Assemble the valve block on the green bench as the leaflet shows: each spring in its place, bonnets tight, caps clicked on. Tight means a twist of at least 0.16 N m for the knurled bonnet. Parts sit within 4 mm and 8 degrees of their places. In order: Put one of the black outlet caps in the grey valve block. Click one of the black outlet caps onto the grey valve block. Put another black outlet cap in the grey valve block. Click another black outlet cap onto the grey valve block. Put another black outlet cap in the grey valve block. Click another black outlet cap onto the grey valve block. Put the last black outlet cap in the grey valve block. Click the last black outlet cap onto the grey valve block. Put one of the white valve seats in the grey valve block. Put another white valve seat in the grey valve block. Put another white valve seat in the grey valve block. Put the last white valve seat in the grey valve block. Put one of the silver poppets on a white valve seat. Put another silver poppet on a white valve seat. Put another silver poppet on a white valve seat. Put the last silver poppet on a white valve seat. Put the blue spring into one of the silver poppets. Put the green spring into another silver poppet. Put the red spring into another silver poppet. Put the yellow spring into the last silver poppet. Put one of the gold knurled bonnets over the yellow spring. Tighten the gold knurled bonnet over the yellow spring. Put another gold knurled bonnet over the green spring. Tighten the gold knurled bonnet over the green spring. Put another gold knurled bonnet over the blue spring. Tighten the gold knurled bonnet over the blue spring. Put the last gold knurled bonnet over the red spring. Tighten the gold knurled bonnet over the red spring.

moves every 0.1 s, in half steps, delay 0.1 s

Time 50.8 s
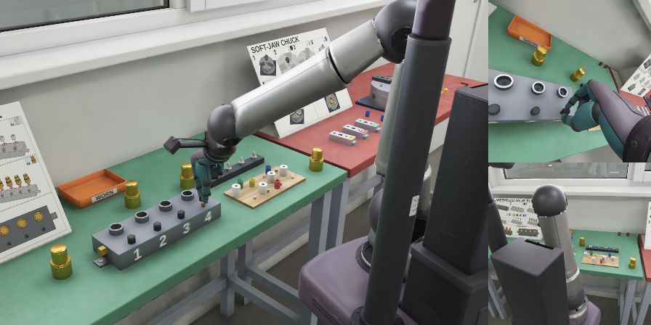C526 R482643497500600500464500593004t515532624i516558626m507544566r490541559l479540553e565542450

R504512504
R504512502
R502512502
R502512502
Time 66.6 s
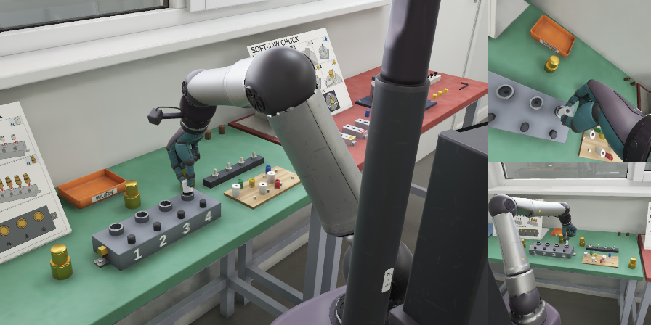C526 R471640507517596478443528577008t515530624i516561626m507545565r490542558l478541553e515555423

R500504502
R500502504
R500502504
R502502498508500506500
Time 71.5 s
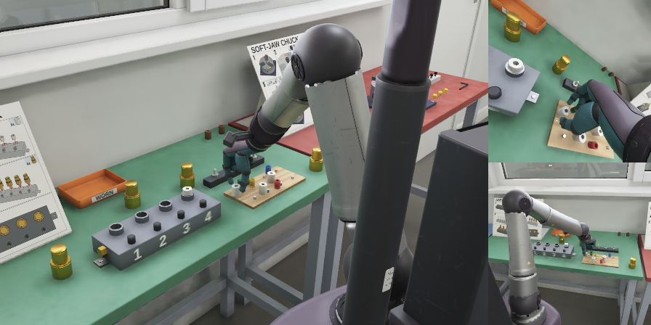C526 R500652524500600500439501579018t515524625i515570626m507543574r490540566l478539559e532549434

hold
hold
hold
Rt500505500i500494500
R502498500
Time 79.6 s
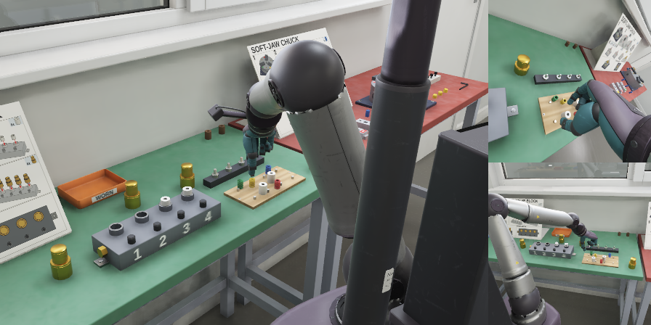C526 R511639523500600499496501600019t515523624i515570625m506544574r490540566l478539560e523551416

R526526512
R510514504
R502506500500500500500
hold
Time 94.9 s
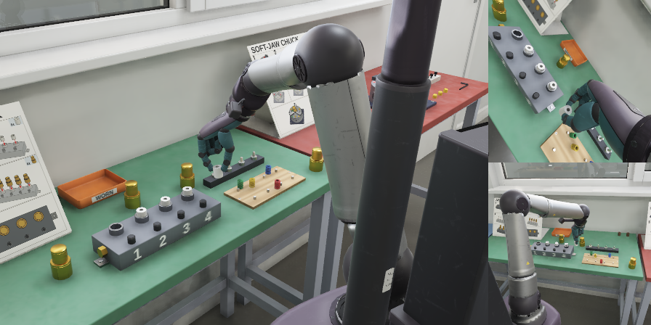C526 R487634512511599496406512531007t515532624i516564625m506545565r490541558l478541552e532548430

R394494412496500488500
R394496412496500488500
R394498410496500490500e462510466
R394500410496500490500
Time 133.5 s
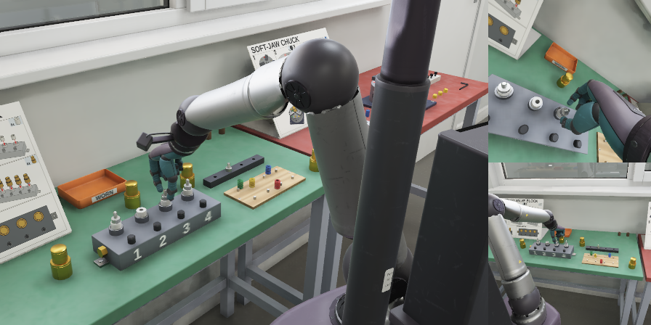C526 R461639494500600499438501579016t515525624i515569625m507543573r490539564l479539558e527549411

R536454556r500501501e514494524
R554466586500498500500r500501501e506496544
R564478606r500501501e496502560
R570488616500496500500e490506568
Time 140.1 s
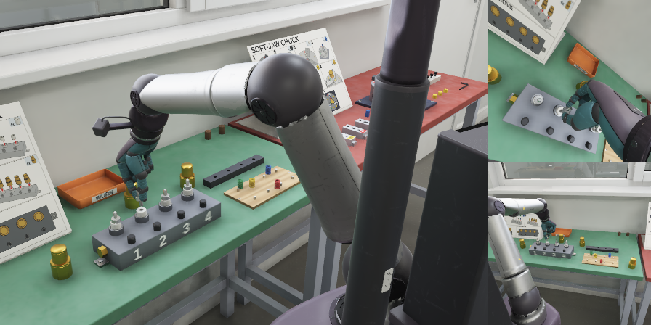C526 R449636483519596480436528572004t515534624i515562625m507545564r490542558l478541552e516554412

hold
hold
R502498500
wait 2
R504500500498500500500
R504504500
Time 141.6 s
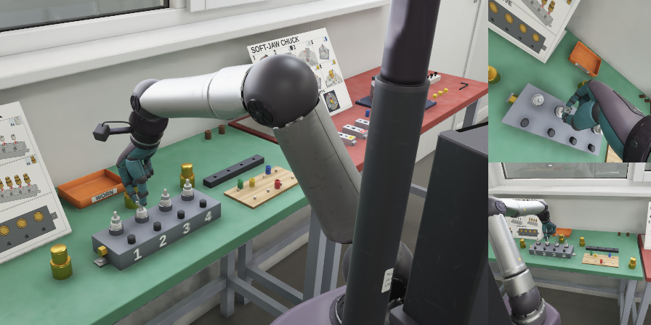C526 R449639483519596479436528571004t515534624i515562625m507545564r490542558l478541552e515555413

R510498490524500522500
R512500490526500524500e546480466
R510504492522500522500
R508508492520500518500
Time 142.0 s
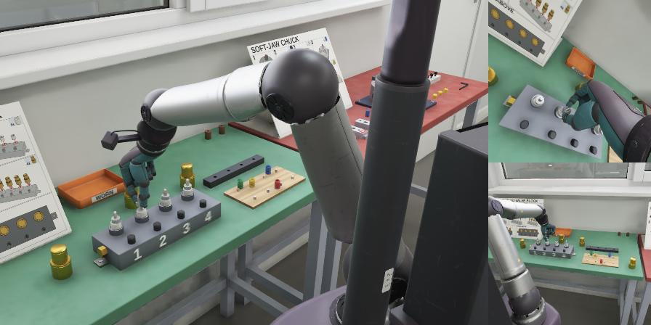C526 R450639482508599490434513574004t515534624i515562625m507545564r490542558l478541552e521552408

R506510494
R506510496
R504508498
hold
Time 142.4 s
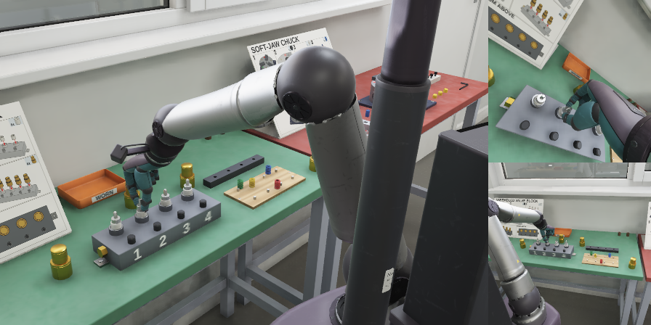C526 R450641482500600498433501574004t515534624i515562625m507545564r490542558l478541552e525550406

hold
hold
Rt502506499i501494499
R502498500t500502500i500498500
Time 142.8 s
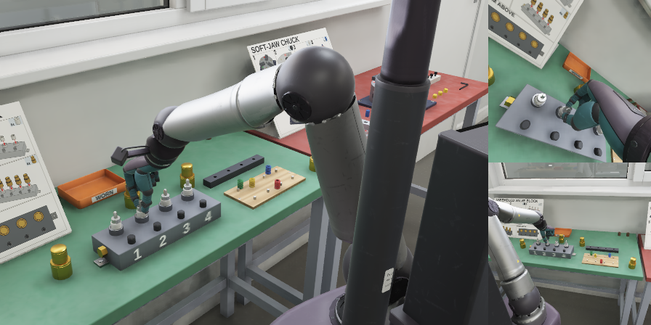C526 R450642481500600498433501574004t515534624i515562625m507545564r490542558l478541552e525550406

Rt500499500i500501500
Rt500497500i500503500
Rt500495499i500505499
Rt500492499i500507499m500501503r500500503l500499502
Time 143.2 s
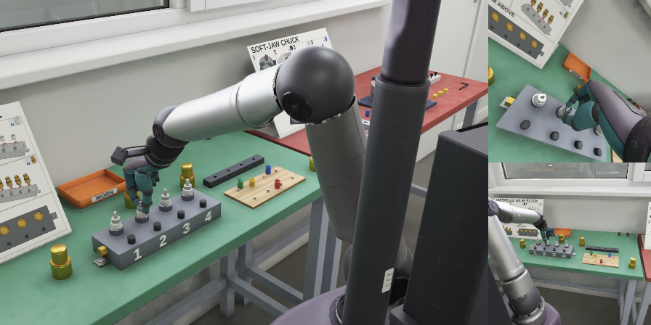C526 R450642481500600498433502574008t515531625i515564626m507545564r490542558l478541552e525550406

Rt500494500i500503500m500500504r500500504l501497503
Rt500497500m499500506r500499503l500499503
R502496500m499500505r500500502l500500502
R502486500m500500503r500500502l500500502
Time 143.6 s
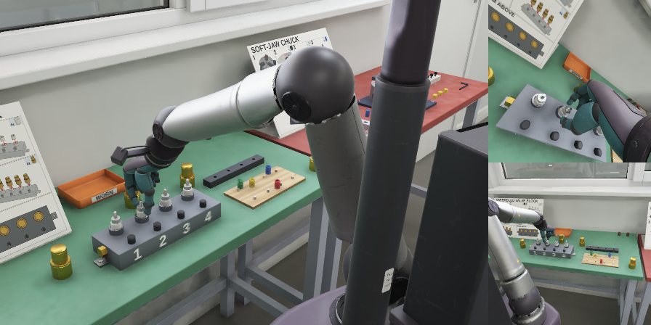C526 R450642481500600498433502574017t515525624i515569626m506545569r490541561l478540555e525550406

R502472500m500500502r500500502
R502454500m500500502r500500502l501500502
R502446498r500500502
R502456500m500500502r500500502l500500502
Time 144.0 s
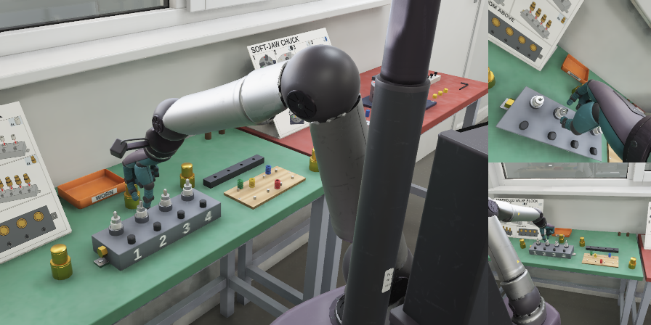C526 R450637482500600498433501574016t515525624i515568626m506544572r490541564l478539558e526550405

hold
Rm500499501r500499501l500500501
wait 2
Rt500499500i500502500m500500501
Rt500491502i500511502m499501510
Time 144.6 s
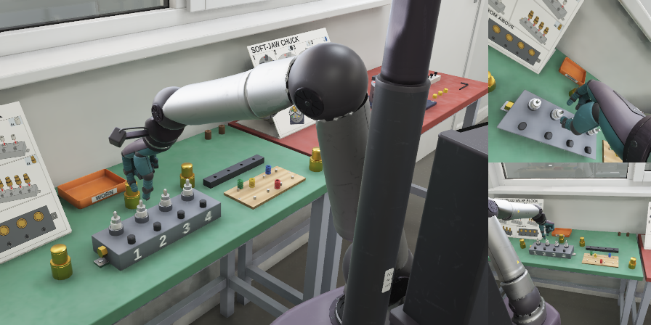C526 R450633482500600498433501574016t515525624i515568626m506543574r490540566l478539559e529549405

Rt500478502i503523502m498514535
Rt500469500i505527500m499537547
Rt500473497i505522497m499557536
Ri506514497m502543514
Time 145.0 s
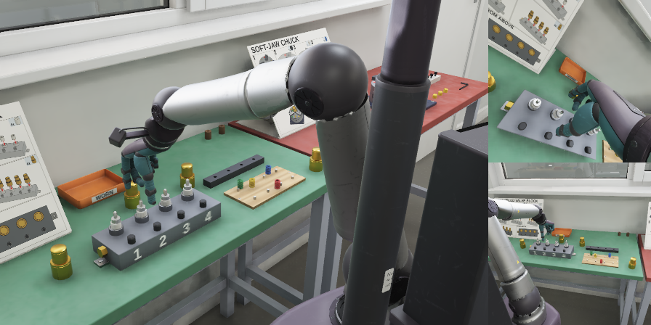C526 R450633482500600498433502574068t515499626i519596627m504568619r490540566l478539559e529549405

Rt500493498i504507498m502527501
hold
hold
hold
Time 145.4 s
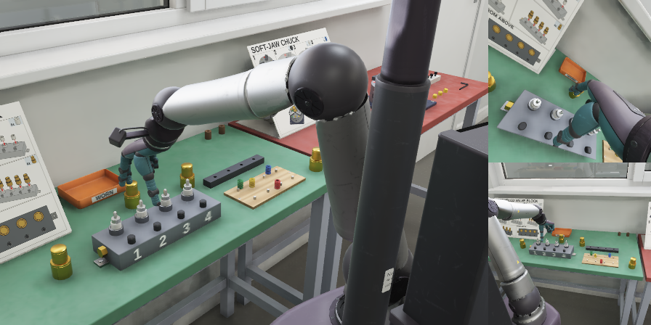C526 R450633482500600498433502574096t515488623i524605624m506606625r490540566l478539559e529549405

R514492510t500504501i500498501m500497500
R530488526t500517501i500488501m500487500
R554486550500502500500t500516501m500487500
R574488572500504500500t500512500i500489500m500488500
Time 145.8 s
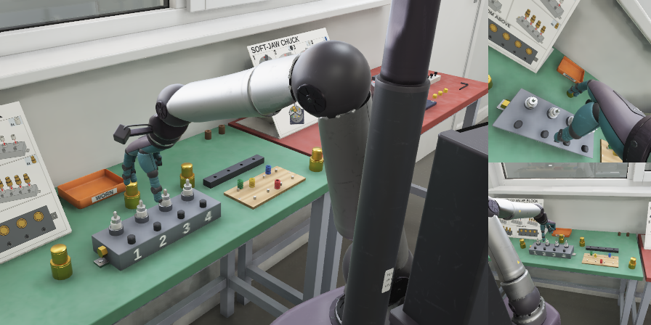C526 R453632484500600498433501574083t515499625i524597626m506598625r490540566l478539559e530549406

R590492586502506500500t500512500i500490500m500488500
R598496594502506500500t500514500i500489500m500488500
R600500596502506500500t500513500i500490500m500488500e512496538
R600500596500508500500t500510500i500489500m500488500e502500538
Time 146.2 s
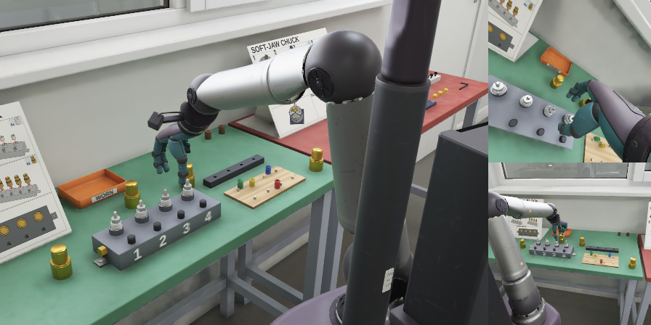C526 R467631499500600499435501576053t515515624i524583626m506582625r490540566l478539559e535546412

R600502596500508500500t500509500i500488500m500488500e496502540
R600504596502510500500t500498500i500498500m500499500e492504544
R600506598502510500500t501504499i500497499m500498499r500500499l501500499e488506550
R600508596502510500500t500503500i500495500m500496500r500500501l501500500e484508554
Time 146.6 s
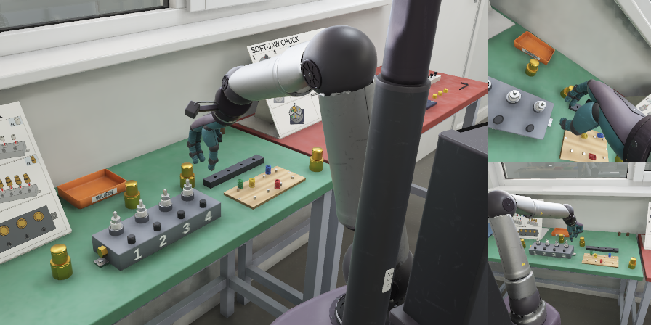C526 R484631516500600499439501580037t515522625i524574626m506573625r490540566l478539559e534547419

R600510596500508500500t500503500i500496500m500497500r501500500e482512562
R600512596502508500500t500505499i499496499m500497499r500500497l500500498e482516568
R600516596500508502500t500501500i500498500m500499500r499500500l500500501e484520574
R598520596502508502500t500505499i500497500m500498500r500500499l500500499
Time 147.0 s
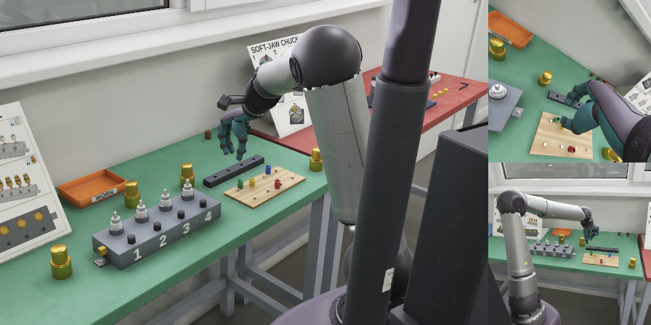C526 R498633530501600499443501582028t515526624i524569625m506569625r490540565l479539559e531548429

R598528594502508500500t500499500i500501500m500501500r500500502l500500501
R592536588502506500500t500505499i500498499m500498499r500500499l500500499
R574544570t500498501i500501500m500500501r500500501l500500501
R554550548
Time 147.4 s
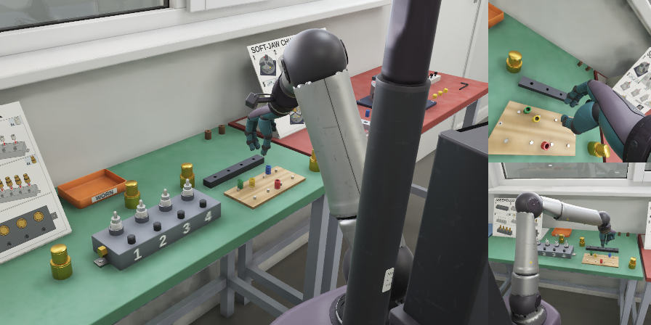C526 R517639549500600500447501585022t515530623i524567625m506567624r490540565l478539558e529553444

R530540524
R514524510
R504510502t500499500
hold
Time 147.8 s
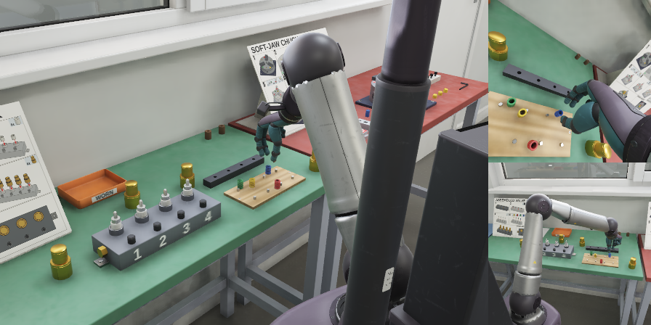C526 R521645553500600500447500585026t515527625i524568625m506568626r490540566l478539559e530556452

R502500500500502500500
hold
hold
hold
R500510498
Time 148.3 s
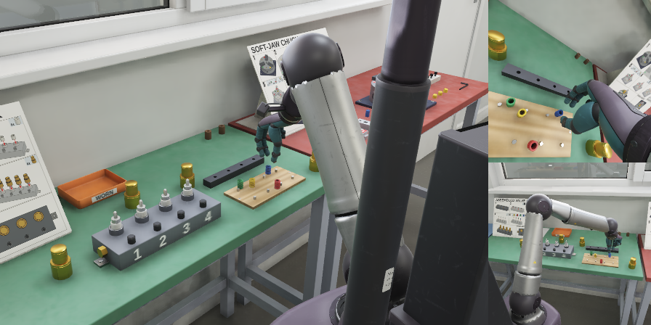C526 R522645553500600500448500585026t515526624i524568625m506568626r490540566l478539559e530556452

R500520498e492506508
R500532498e492510512
R500536498e492510514
R502536498
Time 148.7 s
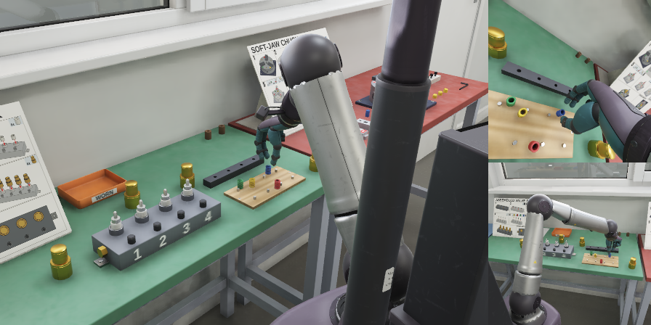C526 R521648553500600500448500585026t515526624i524568625m506568626r490540566l478539559e529557453

R502528498
R502516498
R500506498
hold
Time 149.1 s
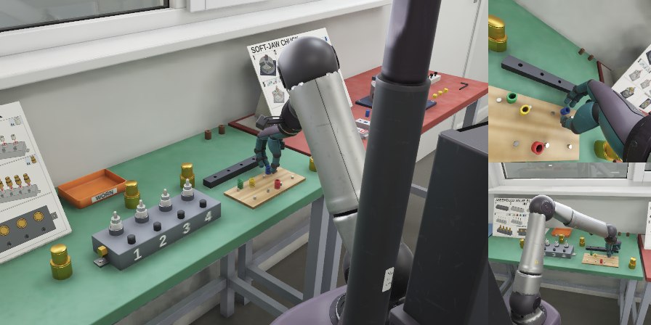C526 R521653553500600500448500585026t515526624i524568625m506568626r490540566l478539559e529558456

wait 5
R500498498
hold
hold
Rt500505500i500496500m500494500
hold
Rt500505500i500496500m500494500
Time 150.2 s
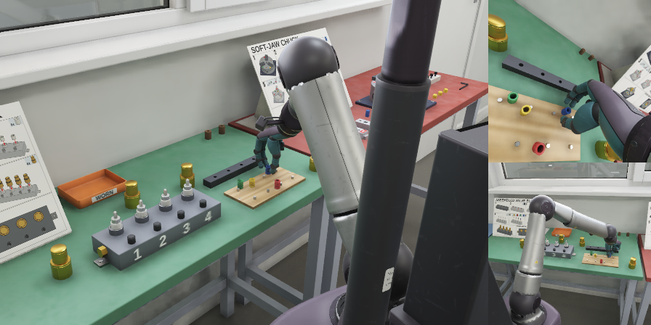C526 R521654553500600500448500585024t515527624i524567625m506566626r490540566l478539559e529558455

Rt500505500i500496500m500494500
Rt500504500i500496500m500494500
Rt500505500i500495500m500494500
Rt500500499i500495500m500499499
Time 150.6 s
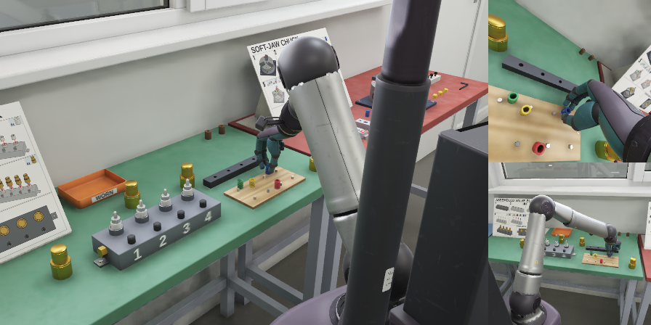C526 R521654553500600500448500585012t515533625i524561625m506559626r490540566l478539559e529558455

Ri500495500
Ri500495500
Ri500495500
Rt500503500i500499500m500499500
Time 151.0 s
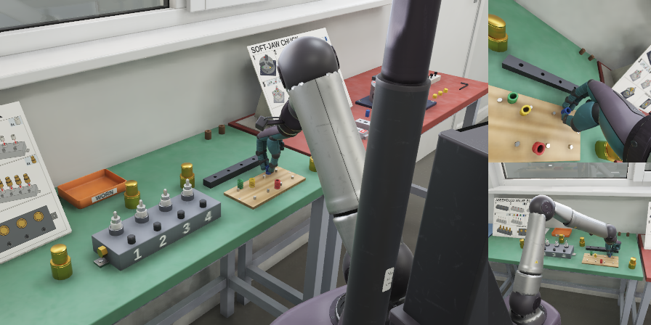C526 R521654553500600500448500585010t515532624i524556626m506558625r490540566l478539559e529558455

Rt501505499i499499499m500498499r500500498l501500498
R502496500i499500499r500500497
R500490500t501505499i499498499m500497499r500500497l500500497
R500474500t500504499i500497499r500500497
